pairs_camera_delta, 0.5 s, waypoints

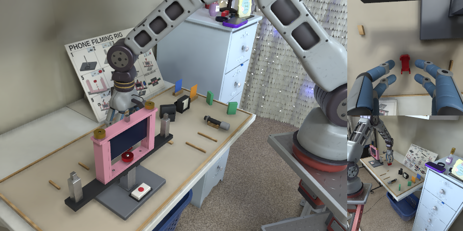R -155 46 918, -7 85 52, -60 38 -70, 42, tips 18 -29 147, 18 29 147, -18 29 147, -18 -29 146. Base. Camera 1429, 7 -85 -52

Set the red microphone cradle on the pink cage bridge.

position x=-7 y=+45 z=+29 rotation rx=+0.2 ry=-1.4 rz=-0.5 thumb thumb_x=+0 thumb_y=+0 thumb_z=+0 index index_x=+0 index_y=+0 index_z=+0 middle middle_x=+0 middle_y=+0 middle_z=+0 ring ring_x=+0 ring_y=+0 ring_z=+0 | base forward=+0 left=+0 turn_left=+0.0
